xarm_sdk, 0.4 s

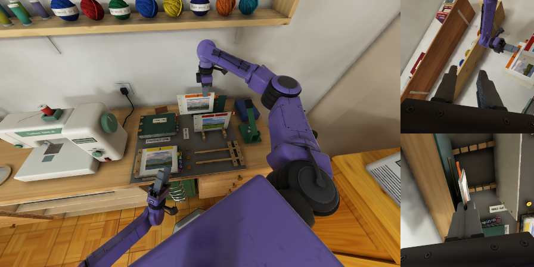R 613 -373 968, 0 0 -100, -91 41 0, 4. L 352 -16 903, 42 -57 71, 42 -57 -70, 36. Base. Head -31 54. Camera 113 -38 1424, 50 -31 -81, -52 -85 0
right.set_servo_cartesian([612.7, -373.2, 967.6, 179.9, -0.1, -114.0])
right.set_gripper_position(33)
left.set_servo_cartesian([351.5, -16.0, 903.2, -44.8, -0.1, -143.8])
left.set_gripper_position(322)
base.move(0.0, 0.0, 0.0)
head.move(-31.3, 53.8)

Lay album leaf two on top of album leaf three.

right.set_servo_cartesian([661.0, -261.3, 970.8, 180.1, 0.1, -114.0])
right.set_gripper_position(0)
left.set_servo_cartesian([351.2, -15.7, 903.3, -44.8, -0.1, -143.8])
